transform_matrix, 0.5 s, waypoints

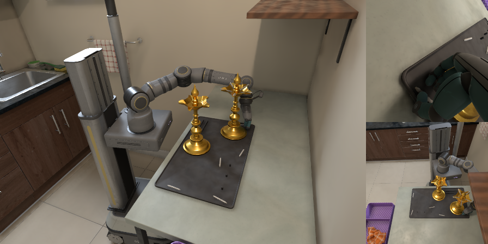R 592 77 3, -1 17 -99, 6 -98 -17, 6, tips 15 26 91, 15 53 91, 5 36 62. Base. Camera 520 -917 660, -21 82 -54, 98 21 -6
matrix: 0.998 0.059 -0.007 0.592 0.059 -0.984 0.171 0.077 0.003 -0.171 -0.985 0.003; gripper: 0.006; thumb: 0.015 0.026 0.091; index: 0.015 0.053 0.091; middle: 0.005 0.036 0.062
base: 0.000 0.000 0.000

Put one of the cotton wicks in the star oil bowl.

matrix: 0.998 0.059 -0.009 0.592 0.060 -0.983 0.172 0.077 0.002 -0.172 -0.985 0.002; gripper: 0.000; thumb: 0.015 0.032 0.091; index: 0.016 0.046 0.092; middle: 0.005 0.036 0.063
